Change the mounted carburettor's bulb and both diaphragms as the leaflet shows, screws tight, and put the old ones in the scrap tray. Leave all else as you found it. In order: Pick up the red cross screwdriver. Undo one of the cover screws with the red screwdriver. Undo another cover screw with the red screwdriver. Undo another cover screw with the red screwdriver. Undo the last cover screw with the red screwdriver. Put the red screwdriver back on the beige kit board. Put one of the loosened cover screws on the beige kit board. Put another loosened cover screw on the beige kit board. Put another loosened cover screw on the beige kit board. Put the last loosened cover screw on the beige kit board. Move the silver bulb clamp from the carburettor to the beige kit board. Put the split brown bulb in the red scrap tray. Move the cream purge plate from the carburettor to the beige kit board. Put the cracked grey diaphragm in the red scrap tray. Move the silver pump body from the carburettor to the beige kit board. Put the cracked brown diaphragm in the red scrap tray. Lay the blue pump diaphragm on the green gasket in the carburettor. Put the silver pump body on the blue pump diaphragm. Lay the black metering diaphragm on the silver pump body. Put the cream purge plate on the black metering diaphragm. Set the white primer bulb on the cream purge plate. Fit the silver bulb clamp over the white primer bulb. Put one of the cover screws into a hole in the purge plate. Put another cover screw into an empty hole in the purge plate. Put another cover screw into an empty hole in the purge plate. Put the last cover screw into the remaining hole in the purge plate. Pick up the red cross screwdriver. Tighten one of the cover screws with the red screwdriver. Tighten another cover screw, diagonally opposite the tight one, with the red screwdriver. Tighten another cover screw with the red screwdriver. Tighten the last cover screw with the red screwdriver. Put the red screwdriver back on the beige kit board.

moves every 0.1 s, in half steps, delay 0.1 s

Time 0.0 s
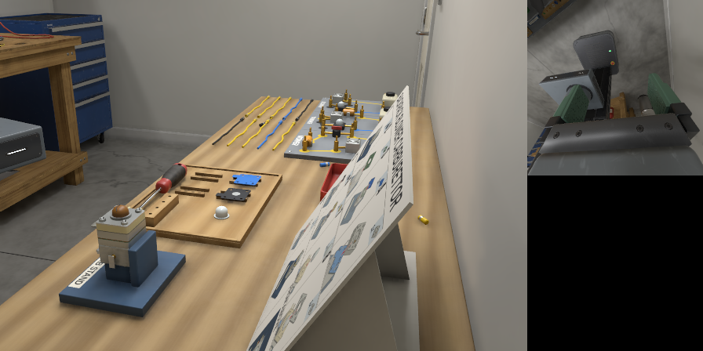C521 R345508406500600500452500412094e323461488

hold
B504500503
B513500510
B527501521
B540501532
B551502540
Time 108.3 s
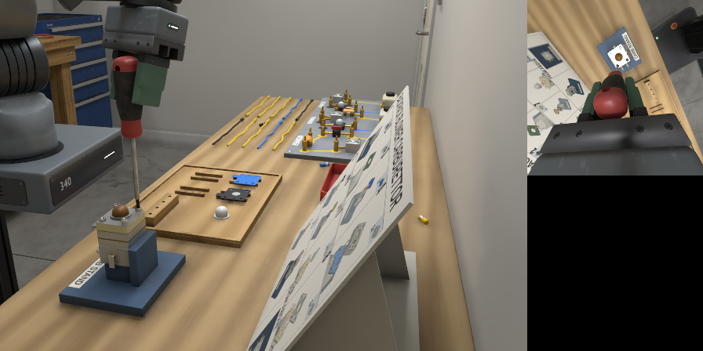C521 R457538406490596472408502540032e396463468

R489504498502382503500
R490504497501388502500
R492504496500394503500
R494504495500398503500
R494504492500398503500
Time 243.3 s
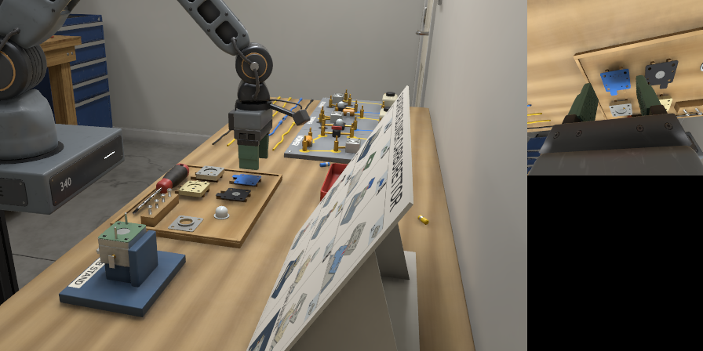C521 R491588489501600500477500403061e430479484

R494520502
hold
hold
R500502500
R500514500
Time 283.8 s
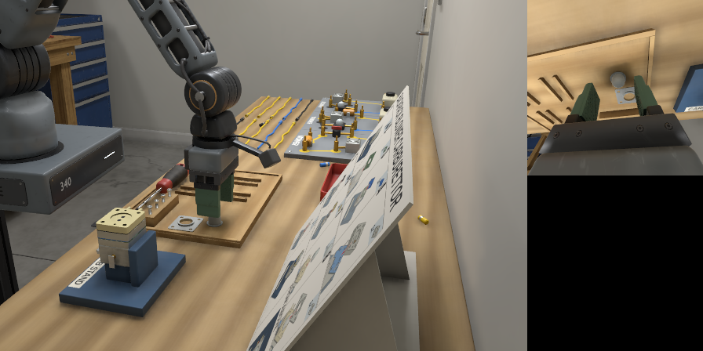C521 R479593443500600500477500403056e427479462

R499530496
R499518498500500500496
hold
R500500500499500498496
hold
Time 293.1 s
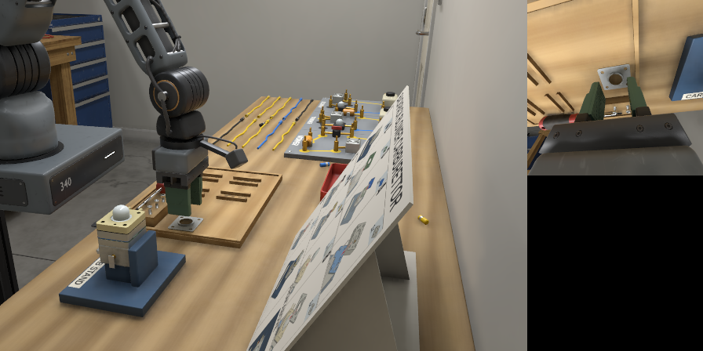C521 R466592442501600500477500403037e420474462

R502530499
R500528500
R497518500
hold
R500500500
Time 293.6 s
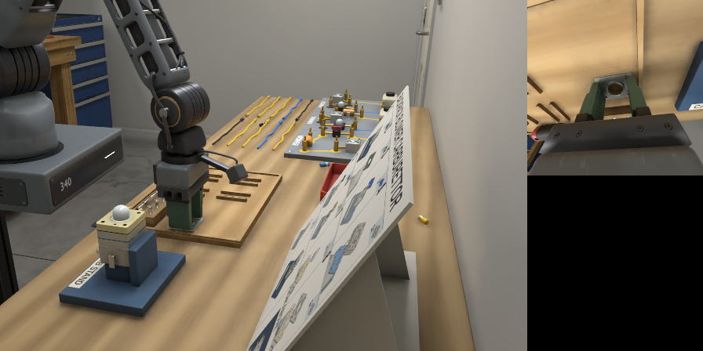C521 R466598441500600500477500403037e423477460

hold
hold
hold
R500500500500500500497
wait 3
R500500500500500500497
hold
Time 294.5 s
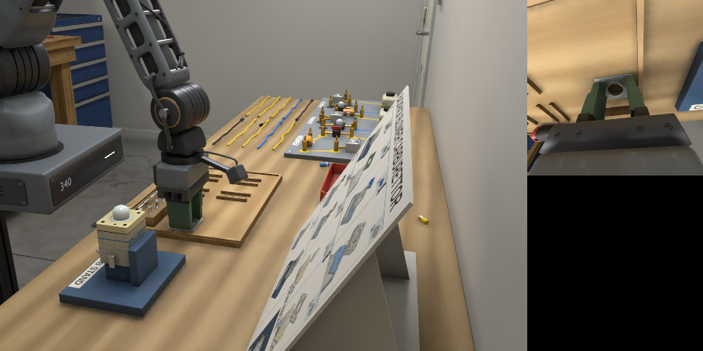C521 R466598441500600500477500403031e423477460

R500500500500500500497
hold
R500500500500500500497
hold
R500500500500500500497
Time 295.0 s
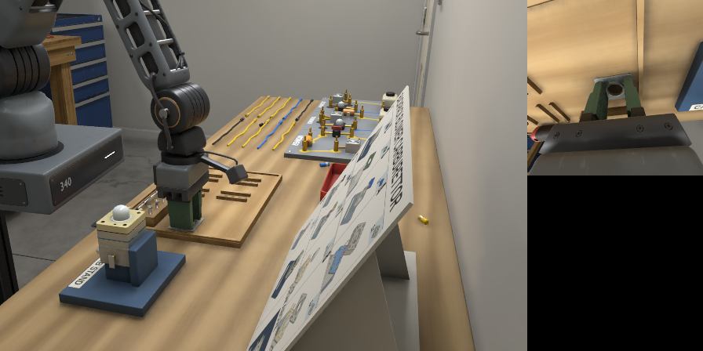C521 R466598441500600500477500403027e423477460

R500500500500500500497
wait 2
R500486500
R499468498
R496446488
R493432476
R484418450
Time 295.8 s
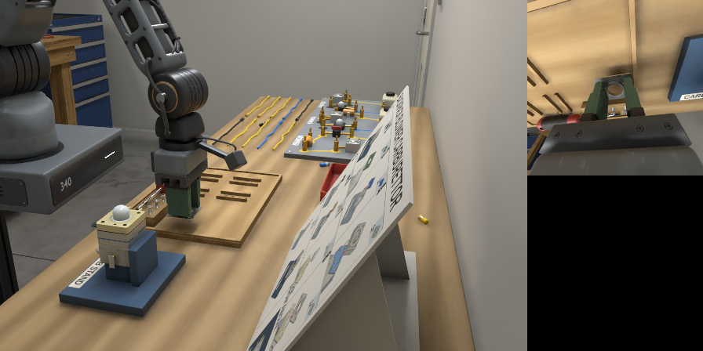C521 R466588439501600500477500403027e416473462

R474412428
R468416410
R467430401
R464450393
R462470390
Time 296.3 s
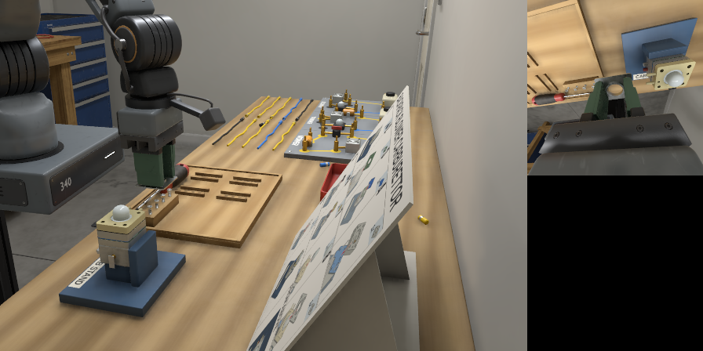C521 R458568416501600500477501403027e405468459

R468488405
R475498430
R486510459
R495516482
R499514496
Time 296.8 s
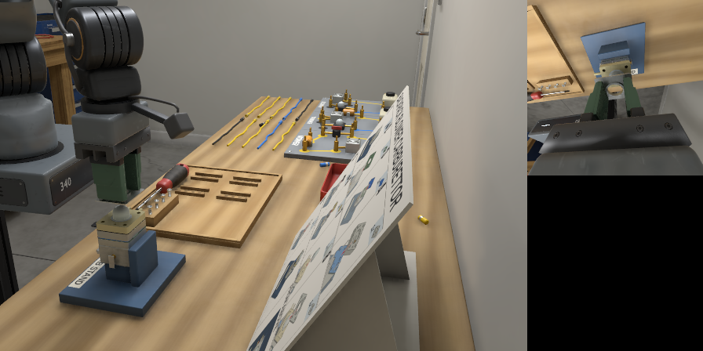C521 R452568399501600500477500403027e405471451

hold
hold
hold
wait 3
R500508500
R500514500
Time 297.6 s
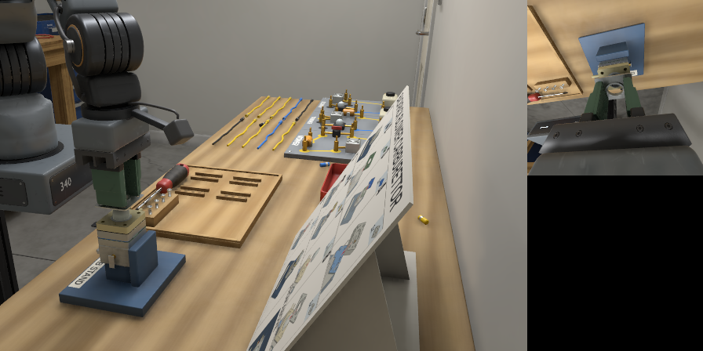C521 R452569400500600500477500403027e405471451

R500520500
R500520500
R500520500
R500516500
R500510500
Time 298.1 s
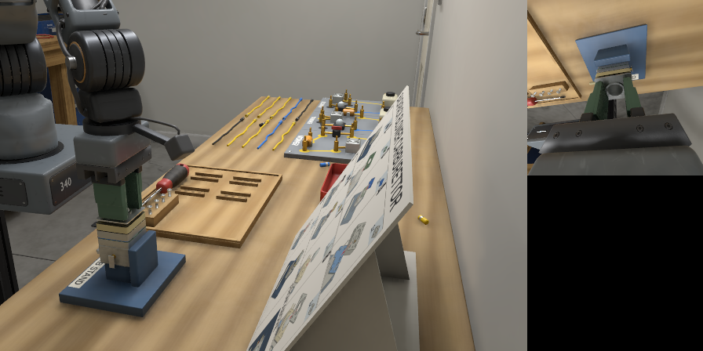C521 R452574399500600500477500403027e407473449

hold
hold
R500500500500500500509
hold
hold
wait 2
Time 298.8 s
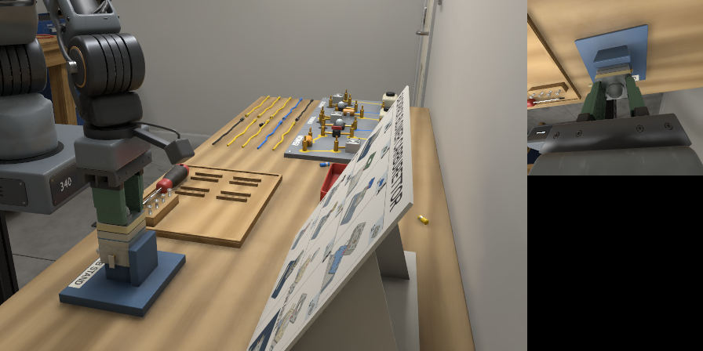C521 R452575399500600500477500403036e407473449

hold
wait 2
R500486500
R500472503500504500500
R499466513500520500500
R498472526500542500500
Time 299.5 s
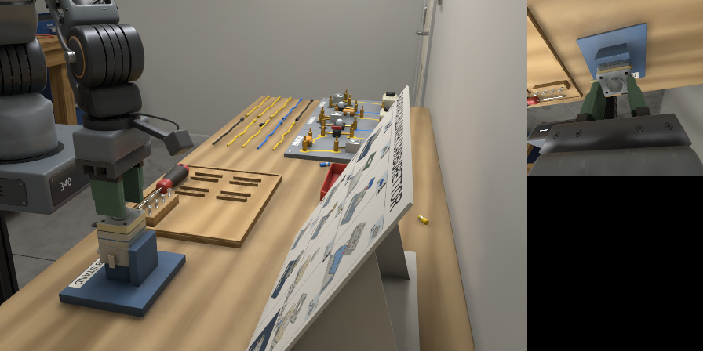C521 R452570400501600500471500404036e405471451

R497486544500570500500
R496496557500592500500
R495502562501602502500
R495504562500604500500
R496510564500606500500
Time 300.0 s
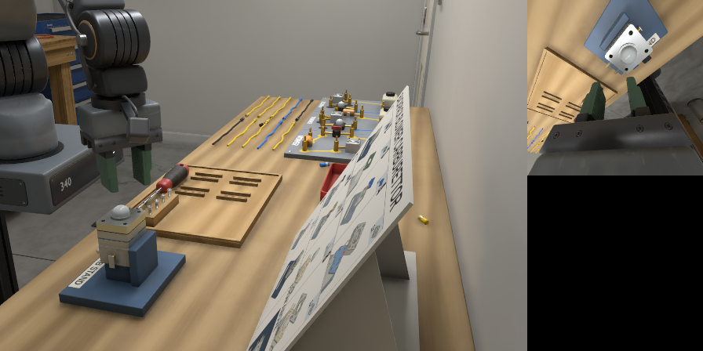C521 R451569415500600500411500453036e401467460

R494516565500606500500
R494528565503606500500
R495536562502604499500
R495542562500604500500
R495542559500600500500
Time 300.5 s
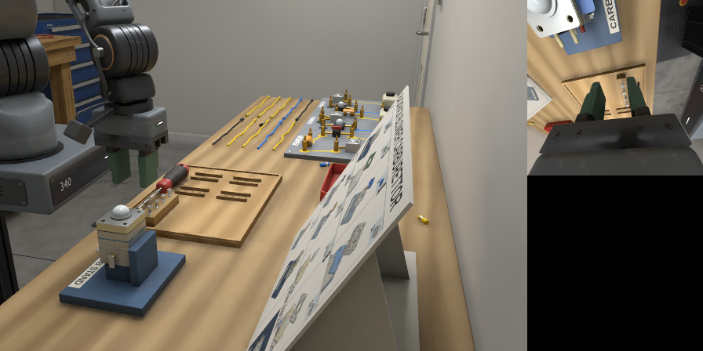C521 R449576431500600500411500545036e401465465

R497538548500580500500
R498534536500558500500
R498530521500534500500
R499526508500514500500
R498516501
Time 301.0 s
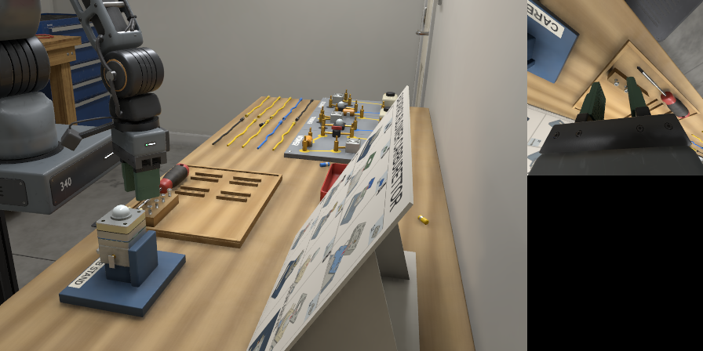C521 R449585440500600500440500580036e406467465

R500506500
hold
hold
R502512499500500500497
R502522499
R500526500
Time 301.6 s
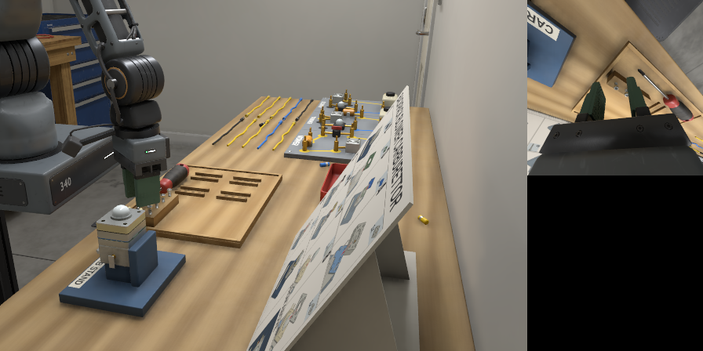C521 R449588440500600500440500580036e408468463

R500524500
R498516501500500500497
hold
R500498500500500500497
hold
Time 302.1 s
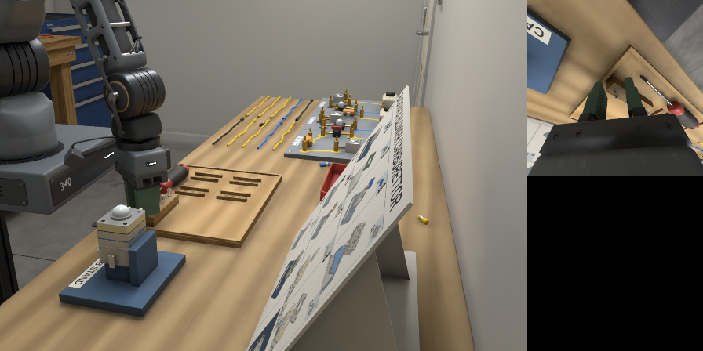C521 R449592440500600500440500580027e410470462

R500500500500500500497
hold
R500500500500500500497
hold
R500500500500500500497
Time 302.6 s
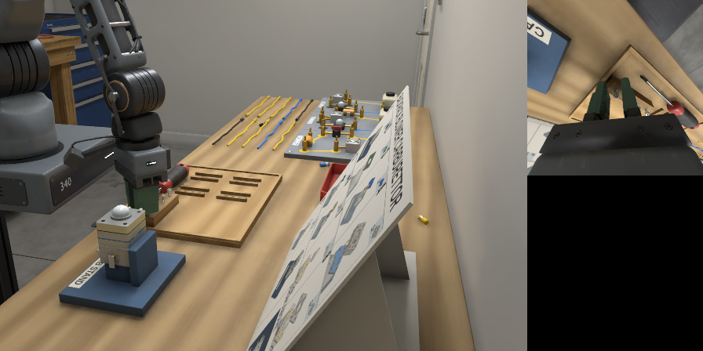C521 R449592440500600500440500580021e410470462

hold
R500500500500500500497
hold
R500500500500500500497
hold
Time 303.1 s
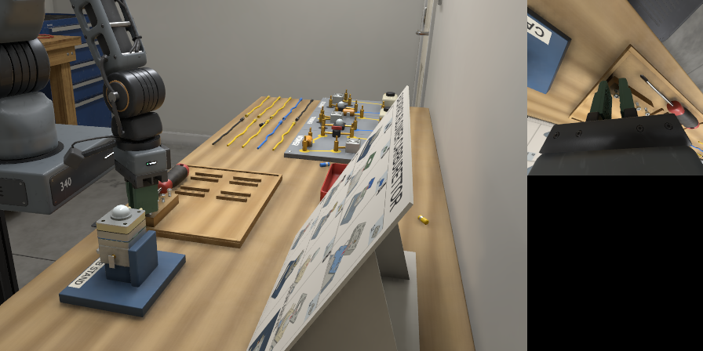C521 R449592440500600500440500580012e410470462

R500500500500500500497
hold
R500500500500500500497
hold
hold
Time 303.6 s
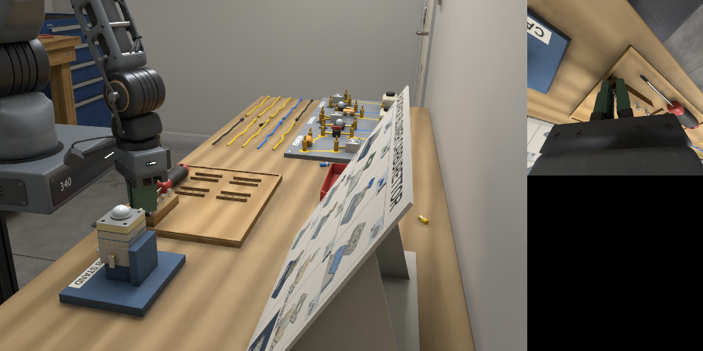C521 R449592440500600500440500580008e410470462

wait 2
R500488500
R499472498
R499452498
R500438493
R499430474
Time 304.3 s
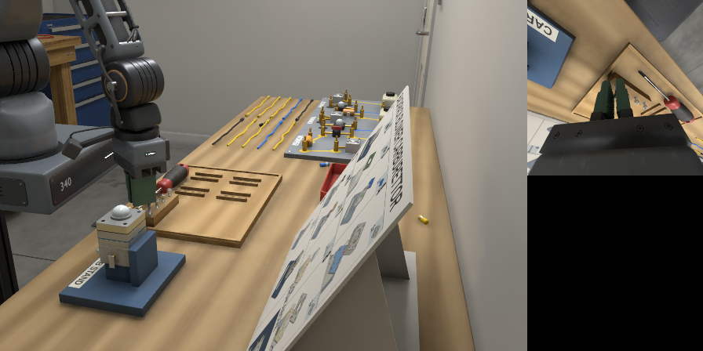C521 R449584439500600500440500580008e403466466

R497430451
R493428427
R491430414
R490440399
R491456394
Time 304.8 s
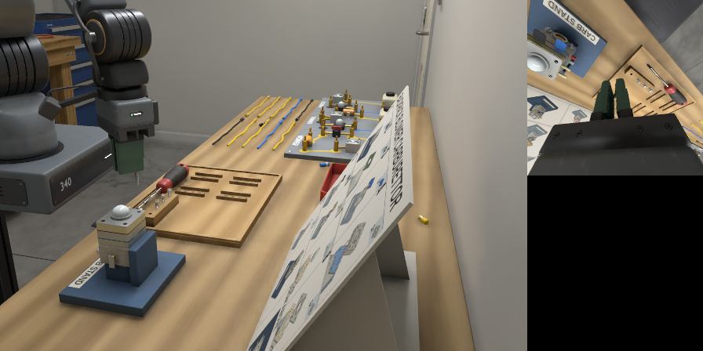C521 R447566423500600500440500580008e396464465

R489474390
R488486393
R491498414
R495506437
R497512465
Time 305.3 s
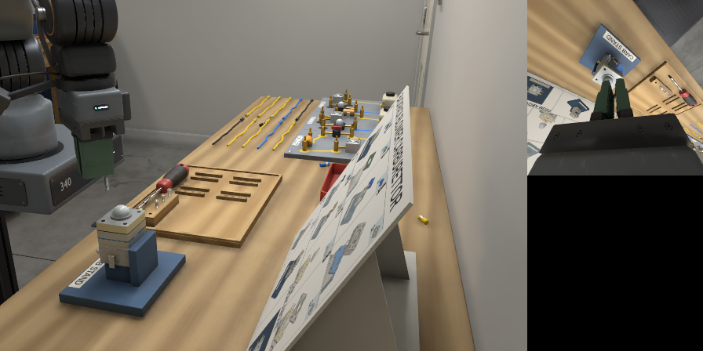C521 R445561397500600500440500580008e400468453

R500516486
R500512497
hold
hold
hold
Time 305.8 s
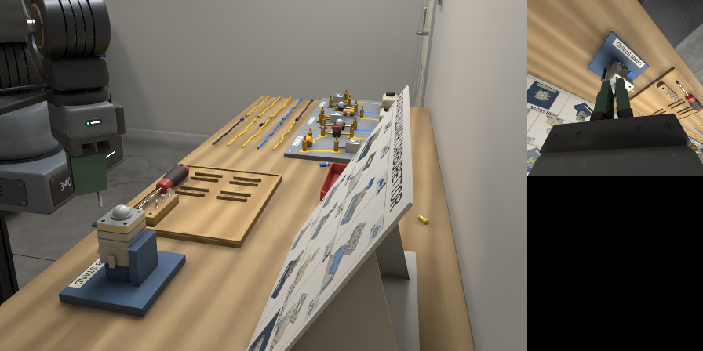C521 R445563394500600500440500580008e401469452

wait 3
R500508500
R500518500
R500524500503500500500
R500522500
R500520500
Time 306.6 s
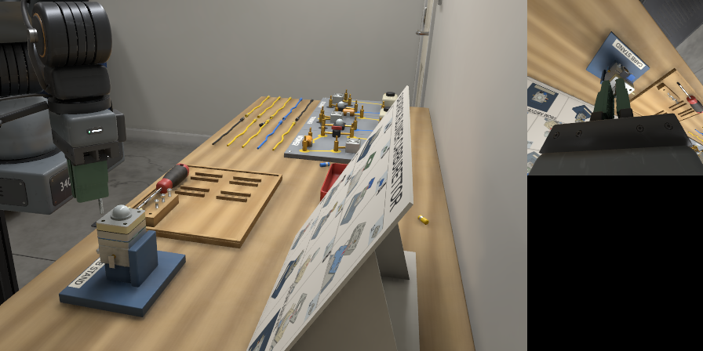C521 R445567394500600501440499580008e402471450

R500516500
R500508500
hold
R500500500
hold
R500502500
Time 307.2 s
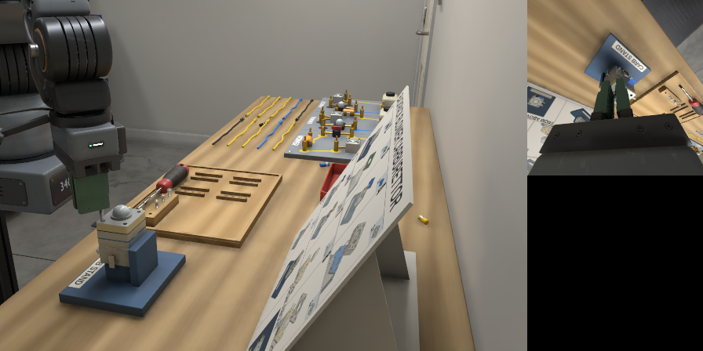C521 R445569394500600501440499580008e403471449

R500510500
R500518500
R500524500
R500522503
R498514501
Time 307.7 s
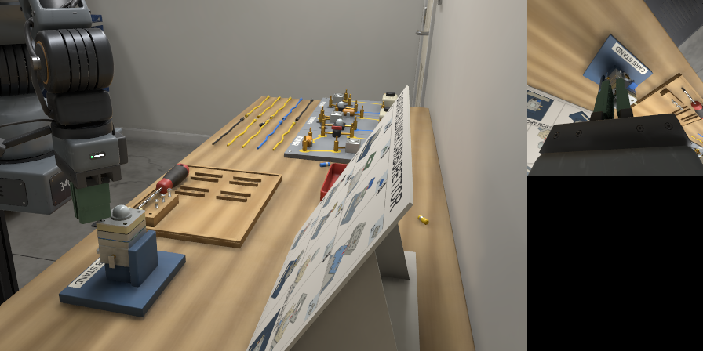C521 R445574394500600501440499580008e404473447

hold
hold
R500500500500500500508
hold
hold
hold
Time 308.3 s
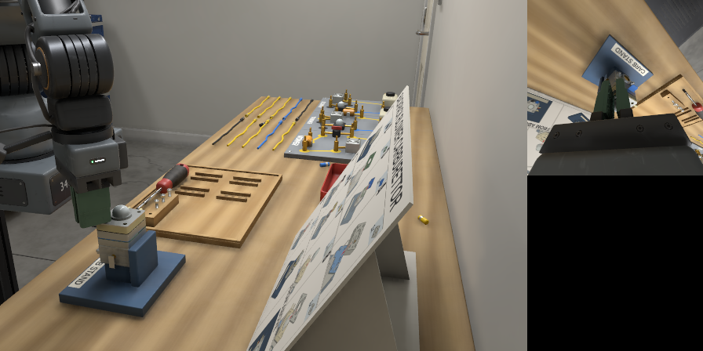C521 R445574394500600501440499580014e404473447

hold
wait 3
R500486500
R502474503500496500500
R507470527500476500500
R513476560500454500500
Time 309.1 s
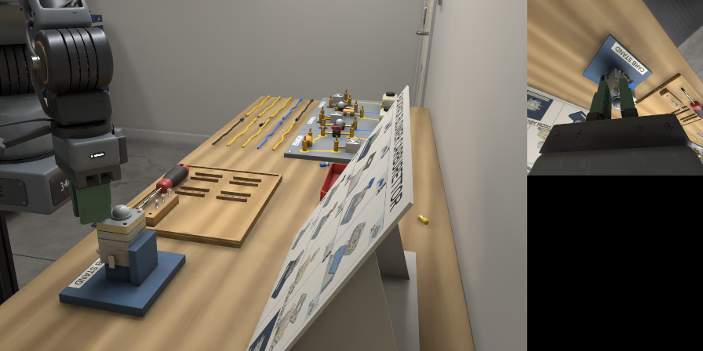C521 R445571395500600501438500579016e403471450

R518488592500428500500
R522500614500410500500
R525516622502404499500
R525530622502404499500
R523544616502406499500
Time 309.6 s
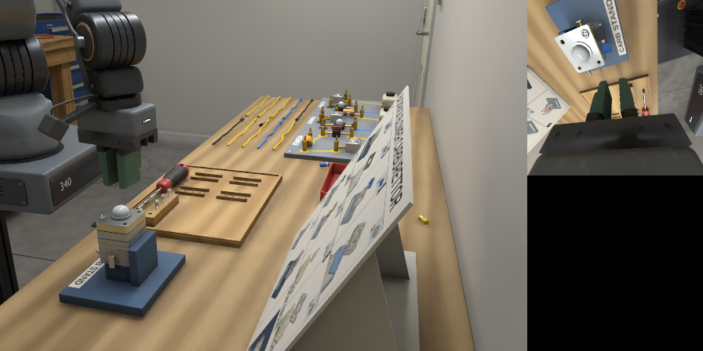C521 R450571421500600500402500518016e401466463

R520552608502414499500
R517550586502432499500
R512544562502450499500
R507538534502472499500
R503532515500488500500
